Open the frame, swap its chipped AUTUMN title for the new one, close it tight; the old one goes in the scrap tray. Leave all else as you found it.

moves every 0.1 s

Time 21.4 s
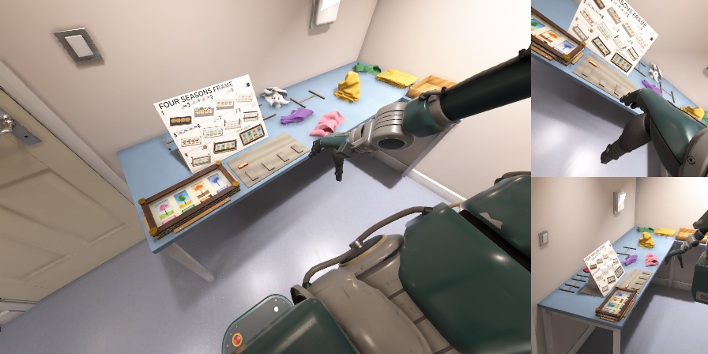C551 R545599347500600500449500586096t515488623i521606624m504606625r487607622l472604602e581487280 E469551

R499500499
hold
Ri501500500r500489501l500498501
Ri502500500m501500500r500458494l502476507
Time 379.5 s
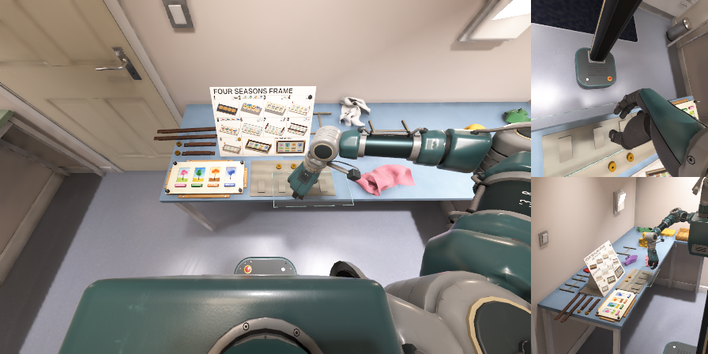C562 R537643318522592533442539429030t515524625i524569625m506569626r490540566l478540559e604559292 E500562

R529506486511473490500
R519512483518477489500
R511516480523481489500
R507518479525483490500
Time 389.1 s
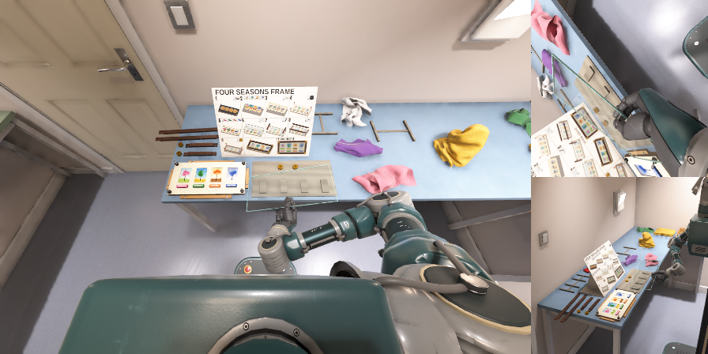C562 R519652310502507600542590493000t516547622i524559624m506557624r490543556l478542551e577609285 E500562

B511540501
B513548501
Rt501535476i497483493 B514554501
B516559500
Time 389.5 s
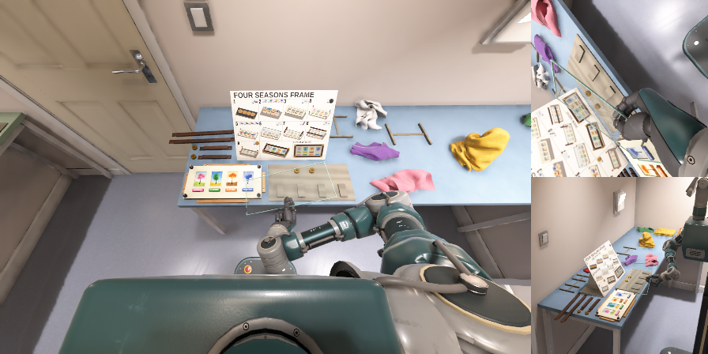C562 R519652310502507600542590493000t516547622i524560624m506557624r490543556l478542551e577609285 E500562

B517563500
B517564500
B517564500
B517562500
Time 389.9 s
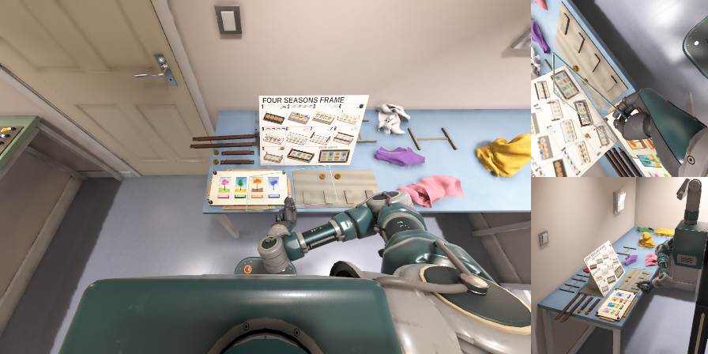C562 R519652309502507600542590493000t516547622i524560624m506557624r490543556l478542551e578609285 E500562

Ri497482492 B516559500
B514555501
B513549501
B511541500
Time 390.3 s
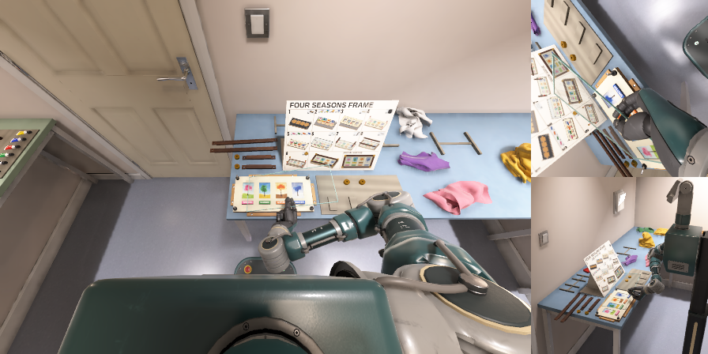C562 R520652309502507600542590493000t516547622i524560624m506557624r490543556l478542551e579609284 E500562

B508532500
B506522500
B503512500
hold
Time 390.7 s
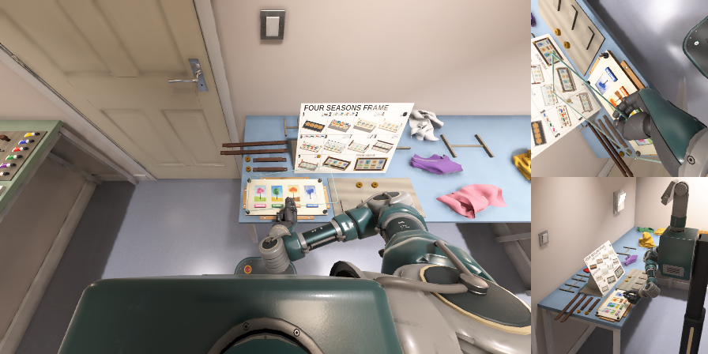C562 R520652309503507600542590492000t516547622i524560624m506557624r490543556l478542551e580609284 E500562

hold
hold
hold
hold
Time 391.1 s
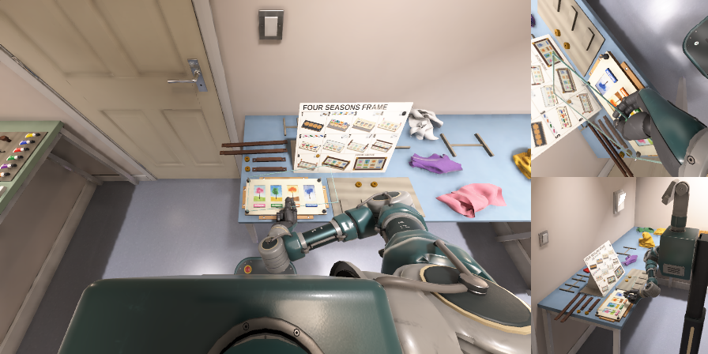C562 R519652309502507600542590493000t516547622i524560624m506557624r490543556l478542551e578609285 E500562

hold
hold
hold
R500499499500500501500
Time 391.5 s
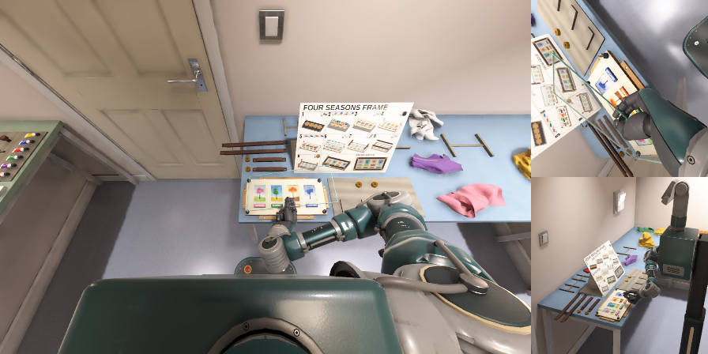C562 R519652309502507600542590493000t516547622i524560624m506557624r490543556l478542551e578609285 E500562

R500499499500500503500
R500499499501500504500
R500499499501500505500
R500499499500500505500
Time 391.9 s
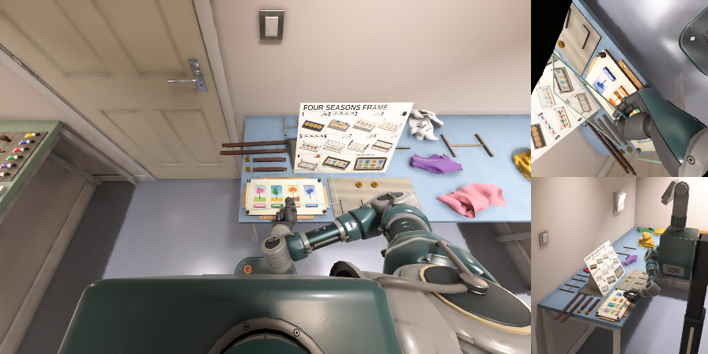C562 R520652309502507600536593492000t516547622i524560624m506557624r490543556l478542551e580608284 E500562

R500498499500500505500
R499498499501500505500
R499499499501500505500
R499499499500500505500
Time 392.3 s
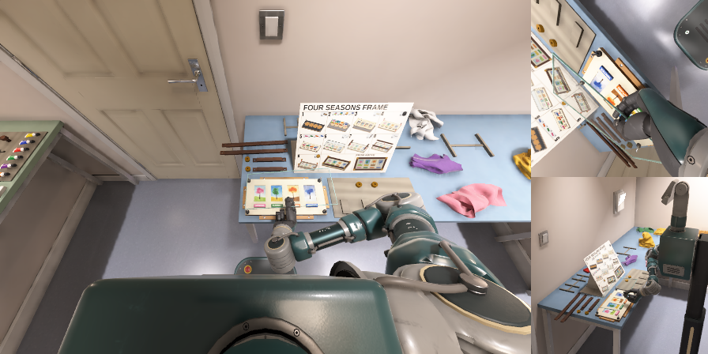C562 R520651309502507600529596492000t516547622i524560624m506557624r490543556l478542551e583607283 E500562

R499499499499500505500
R498499499498500505500
R497499499498500505500
R497499499498500506500
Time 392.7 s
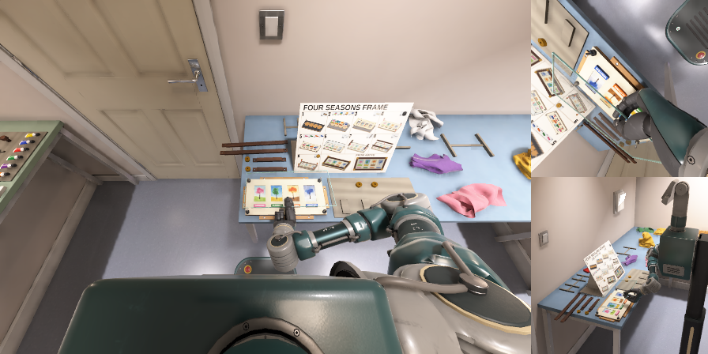C562 R519651309501511599521597489000t516547622i524560624m506557624r490543556l478542551e585606282 E500562

R497500499498501505500
R498503499499501504500t500535477i497481491
R498506498
R498509499
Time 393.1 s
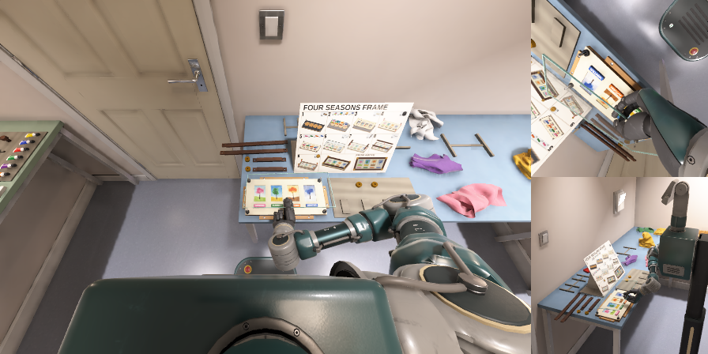C562 R519653309502513599516598487000t515546622i526558623m506557624r490543556l478542551e586605281 E500562

R499510499t501536476i495485493
R499506499500500500500
R499502499
Ri496483493
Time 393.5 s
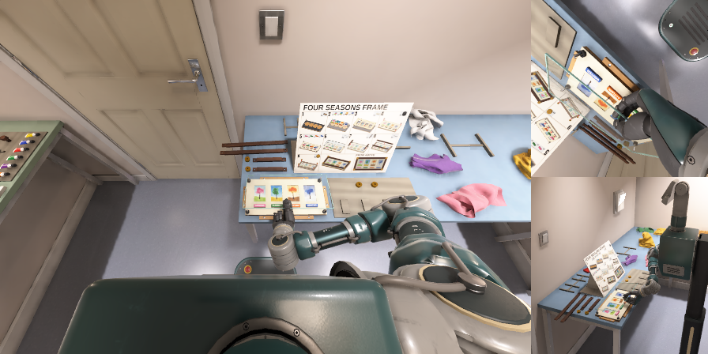C562 R519656309502513599515598487000t515546622i525559623m506557624r490543556l478542551e586606281 E500562

hold
hold
R499500499500499501500
R499501499501499502500
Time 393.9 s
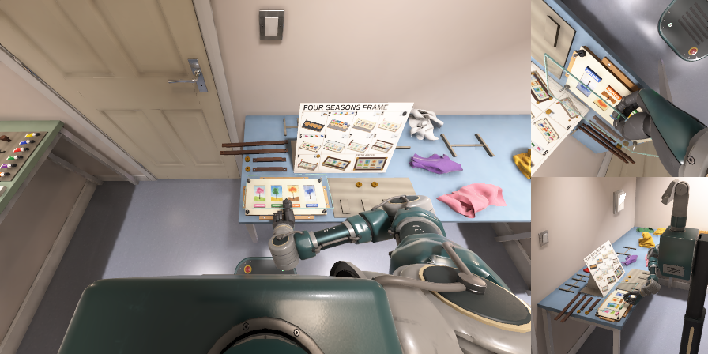C562 R519656309501513599514598487000t515546622i526558624m506557624r490543556l478542551e586606281 E500562

R500501499502498503500
R500501499502498503500
R500501499501498503500
R499501499501499503500
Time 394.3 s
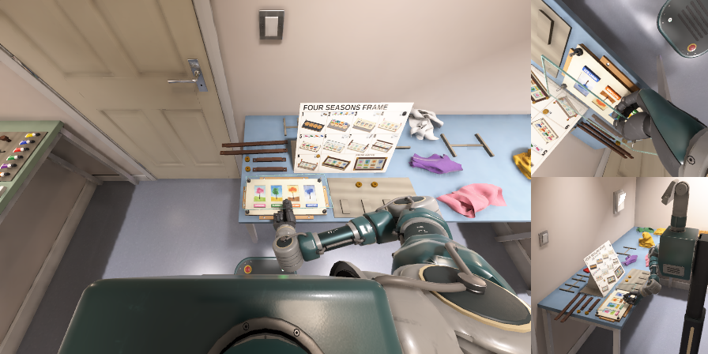C562 R519657309498511599510599489000t515546622i526558624m506557624r490543556l478542551e588605280 E500562

hold
hold
hold
R500500499502500503500
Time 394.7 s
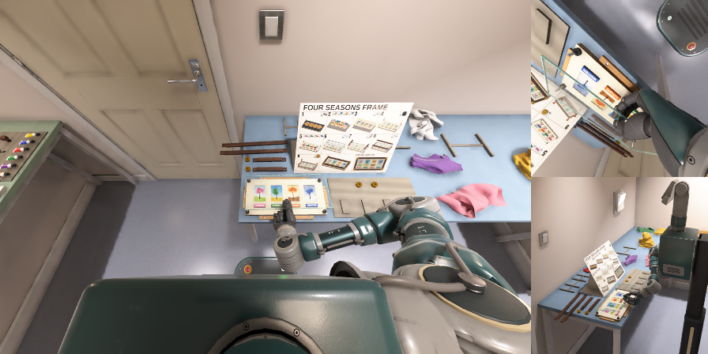C562 R519657309498510599508599490000t515546622i526558624m506557624r490543556l478542551e589605280 E500562

R501501498502500505500
R501502498501500504500
R500503498
R499504499
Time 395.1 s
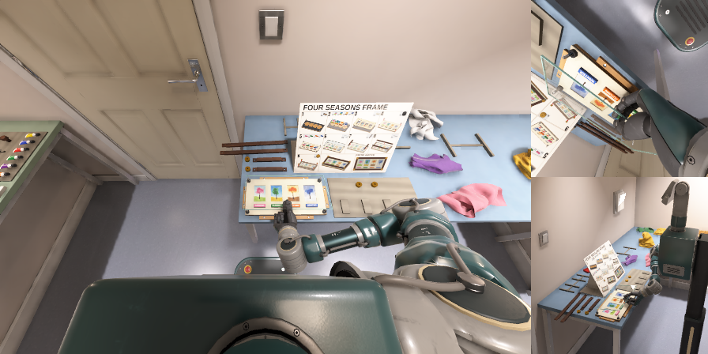C562 R519658309497509600503600491000t515546622i526558624m506557624r490543556l478542551e590604278 E500562

R499504499
R499504500
R499504500
R499503500t502536476i495483492
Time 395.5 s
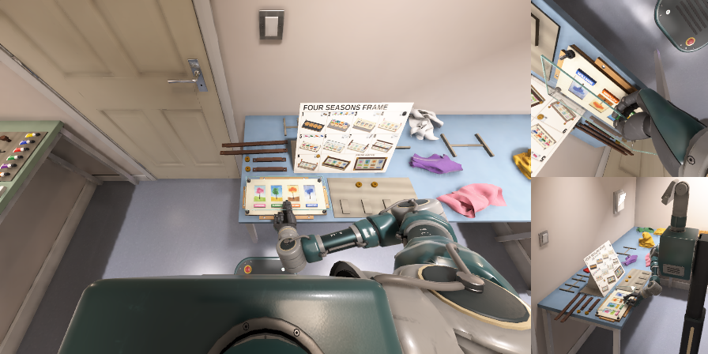C562 R519660309497509600503600491000t515546622i526558624m506557624r490543556l478542551e590604278 E500562

R499503500
hold
R499500500500501500500
R499500501499501500500
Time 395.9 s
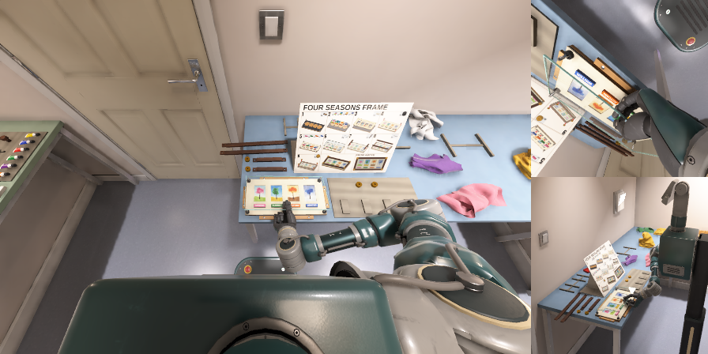C562 R519661309498509600503600491000t515546622i525558624m506557624r490543556l478542551e590605278 E500562

R499501501
R499501500
R499502498
R499503497
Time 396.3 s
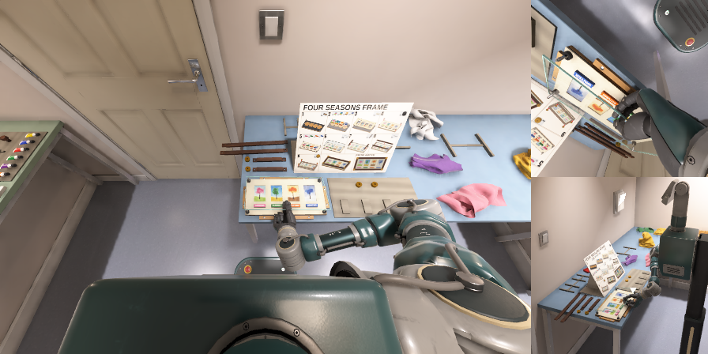C562 R519662309498510599503599490000t515546622i525558624m506557624r490543556l478542551e589605278 E500562

R499504497
Rt503536476i495482491m499479488
hold
hold
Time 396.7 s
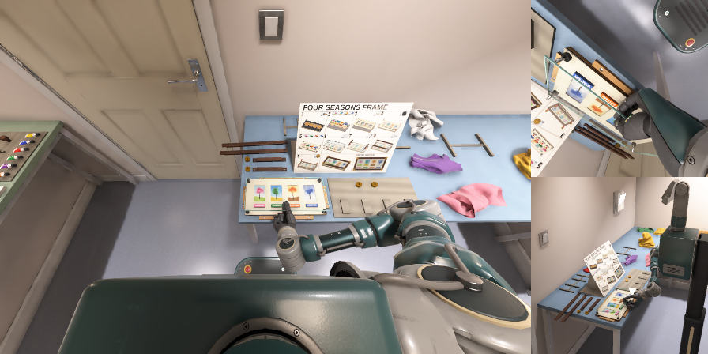C562 R519663309498510599504599490000t514546622i520558623m505557624r490543556l478542551e589605278 E500562

R498501498501499500500
Ri500481491m499479487
R498500498501500500500
R499500498
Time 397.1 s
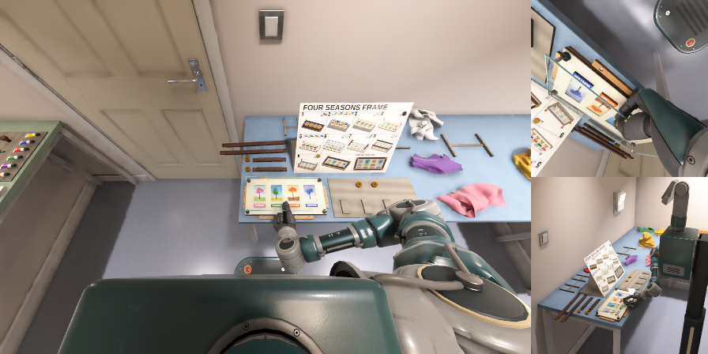C562 R519663309498510599504599490000t514546622i518558623m506557624r490543556l478542551e589605278 E500562

hold
hold
R499500498500500499500
R499500499499500498500
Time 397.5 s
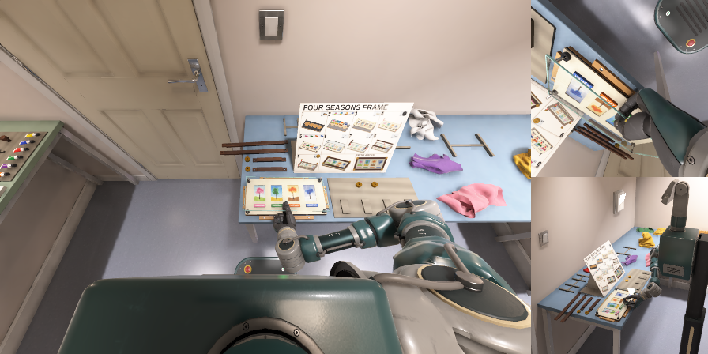C562 R519663309498510599505599490000t514546622i518558623m506557624r490543556l478542551e589606278 E500562

R499501499499500497500
R500501499500500497500t503536476i502481491
hold
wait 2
R499499499
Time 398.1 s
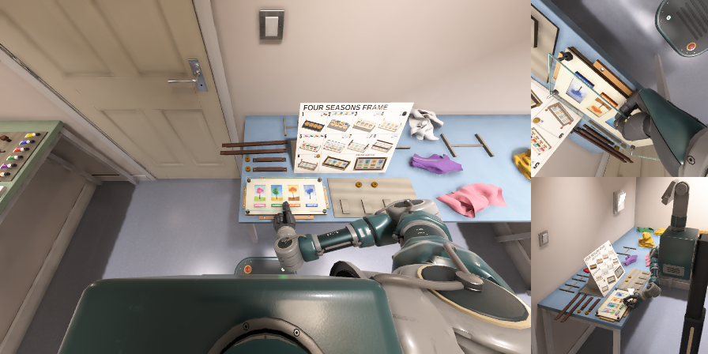C562 R519663309498511599507599489000t514546622i518558623m506557624r490543556l478542551e588606278 E500562

hold
hold
R499500499t502536476
R499500499500500500500t500523488i502486494m499487493
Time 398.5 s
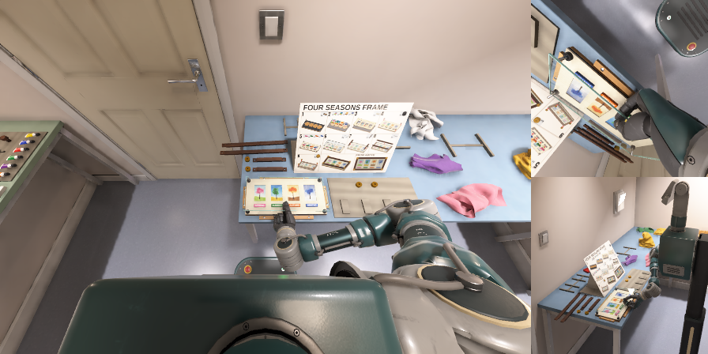C562 R519663309498511599508599489000t514546622i518558623m506557624r490543556l478542551e588606278 E500562

R500500499t500504498i501498499m500497499
Rt500499500i499501500m500501500
Rt500499500i499502500m500502500
Rt500499500i499502500m500502500
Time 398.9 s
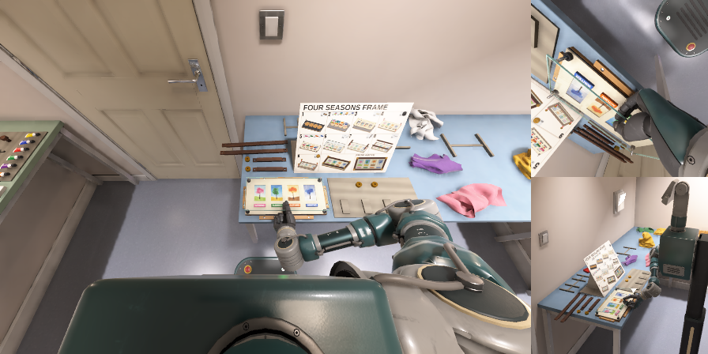C562 R519663309498512599507599489000t515543623i518559623m506558625r490543556l478542551e589606278 E500562

Rt500499499i499503500m500503499
Rt499498499m501504499
Ri499501500m501505500
Ri500499500m501506501
R500502499i500498500m501506501
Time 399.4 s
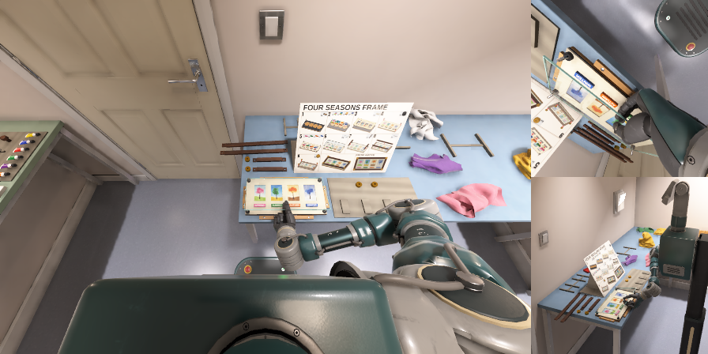C562 R519663309498512599507599488003t514541622i518560623m506558623r490543556l478542551e589606279 E500562

Ri500497500m501507501
Ri500496500
R501501499500501500500i500496500m501508502
R501499497498501501500m501509502
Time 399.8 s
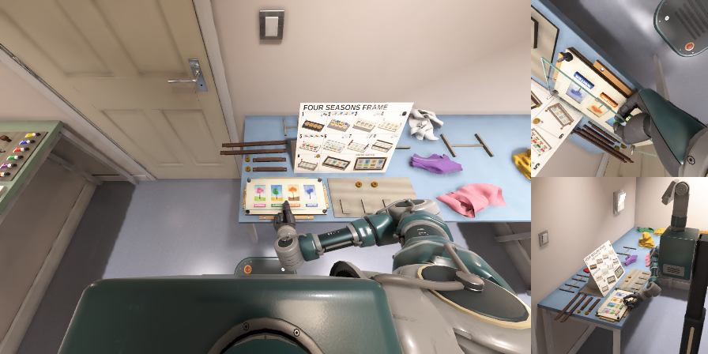C562 R520663309499513599506599487003t514540622i518557624m506560623r490543556l478542551e589605278 E500562

R501498495496501503500i500496499m501509502
R501496494496501504500m501506502
R501496494496501503500i500496498
R500497495495501502500t501501500m499497500
